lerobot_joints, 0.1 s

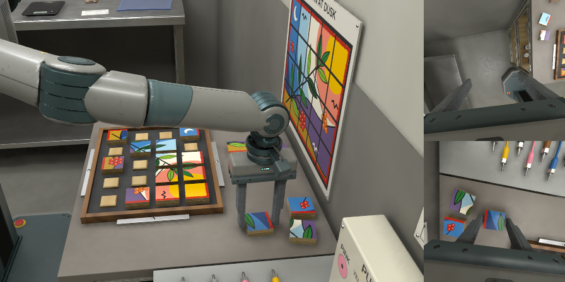R joints 91 43 -109 55 -79 76 -82, 735 -485 24, 0 0 -100, -100 -4 0, 64. L joints 102 56 -73 108 -74 113 -124, 527 342 311, 0 0 -100, 0 -100 0, 128. Torso joints 671. Base. Camera 568 -1169 673, 8 84 -54, 100 -10 0
{"right_j1.pos": 91.3, "right_j2.pos": 43.4, "right_j3.pos": -109.0, "right_j4.pos": 55.2, "right_j5.pos": -78.8, "right_j6.pos": 75.6, "right_j7.pos": -82.0, "right_grip.pos": 50, "left_j1.pos": 101.9, "left_j2.pos": 56.2, "left_j3.pos": -72.5, "left_j4.pos": 108.1, "left_j5.pos": -74.2, "left_j6.pos": 113.4, "left_j7.pos": -123.7, "left_grip.pos": 100, "t1.pos": 670.6, "forward.pos": 0.0, "left.pos": 0.0, "turn_left.pos": 0.0}

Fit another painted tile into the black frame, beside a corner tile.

{"right_j1.pos": 90.5, "right_j2.pos": 43.2, "right_j3.pos": -108.9, "right_j4.pos": 54.8, "right_j5.pos": -78.9, "right_j6.pos": 75.0, "right_j7.pos": -82.7, "right_grip.pos": 36, "left_j1.pos": 101.9, "left_j2.pos": 56.3, "left_j3.pos": -72.5, "left_j4.pos": 108.2, "left_j5.pos": -74.1, "left_j6.pos": 113.4, "left_j7.pos": -123.7, "left_grip.pos": 100, "t1.pos": 670.7, "forward.pos": 0.0, "left.pos": 0.0, "turn_left.pos": 0.0}
